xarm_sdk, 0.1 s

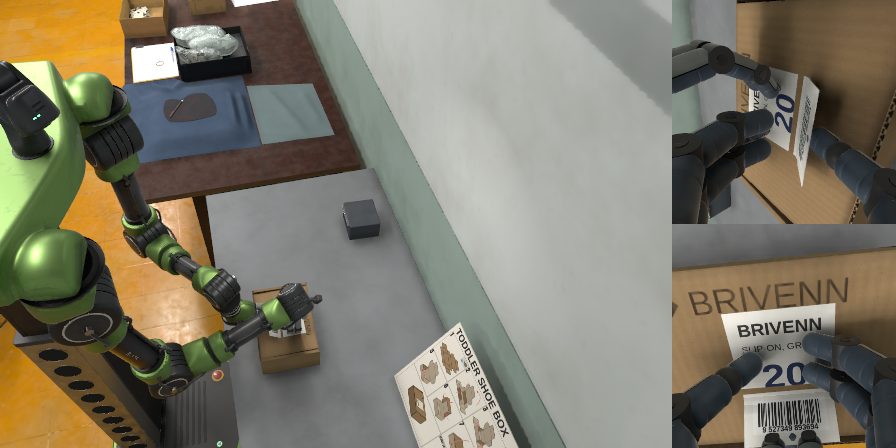R 461 -24 106, -3 0 -100, 3 -100 0, 27, tips 0 -24 145, 12 21 146, -12 20 146. L 401 -26 126, 72 3 -69, -69 -3 -72, 24, tips 0 25 147, 12 -16 146, -12 -16 146. Base. Camera 430 -758 1444, 13 62 -77, 98 -17 3
right.set_servo_cartesian([461.1, -23.7, 106.0, -180.0, 1.9, 1.6])
right.set_gripper_position(185)
right.move_thumb(0.0, -24.0, 145.4)
right.move_index(11.5, 21.0, 146.0)
right.move_middle(-11.5, 20.1, 146.2)
left.set_servo_cartesian([401.4, -26.1, 125.8, -133.7, 0.0, -87.7])
left.set_gripper_position(161)
left.move_thumb(0.0, 25.2, 147.4)
left.move_index(11.5, -15.7, 146.2)
left.move_middle(-11.5, -15.8, 146.2)
base.move(0.0, 0.0, 0.0)

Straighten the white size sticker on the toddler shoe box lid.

right.set_servo_cartesian([460.9, -24.8, 99.3, -180.0, 2.3, 1.7])
right.set_gripper_position(186)
right.move_thumb(0.0, -21.0, 144.4)
right.move_index(11.5, 22.0, 147.0)
right.move_middle(-11.5, 19.1, 146.2)
left.set_servo_cartesian([373.6, -17.0, 148.3, -134.0, 0.0, -87.8])
left.set_gripper_position(320)
left.move_thumb(0.0, 37.1, 144.4)
left.move_index(11.5, -28.1, 146.2)
left.move_middle(-11.5, -28.1, 146.2)
base.move(0.0, -0.1, 0.0)
